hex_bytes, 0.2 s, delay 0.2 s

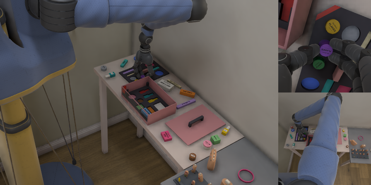R 80 1284 1639, 0 100 0, -78 0 63, 16, tips 0 -20 176, 15 19 177, -15 19 178. Camera 1325, 3 65 76, 100 -4 0

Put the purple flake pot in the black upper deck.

80A7EA818800800800FD8800800800800800800800800800
